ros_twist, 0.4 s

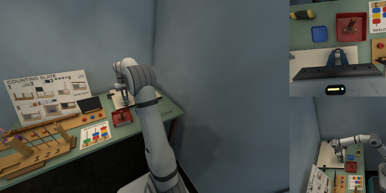R 579 -1 90, -32 0 -95, -1 100 1, 16. Base. Camera 3 113 515, 74 -34 -58, -42 -91 0

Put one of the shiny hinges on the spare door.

twist: {linear: {x: -0.009, y: 0.002, z: -0.010}, angular: {x: 0.00, y: 0.00, z: 0.00}}
gripper: {position: 0.010}
cmd_vel: {linear: {x: 0.000, y: 0.000}, angular: {z: 0.000}}
